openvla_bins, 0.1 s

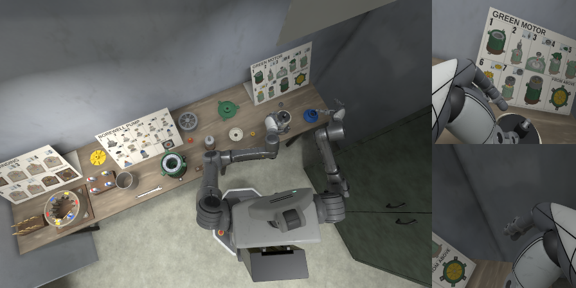R 614 -215 1265, -31 -50 81, 91 -40 10, 104, tips 9 -10 133, 25 111 135, 7 112 136, -11 43 71. L 380 -158 1350, 68 -28 67, 57 79 -24, 20, tips 14 -25 134, 17 -75 135, 7 -47 71, -11 -45 64. Base. Camera 1436, -1 -28 -96

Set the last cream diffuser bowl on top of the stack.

108 123 132 128 125 121 255 128 128 128 128 128 128 128 128 128 128 128 128 116 126 114 128 128 129 53 128 127 128 128 128 128 128 128 130 128 128 130 128 128 128
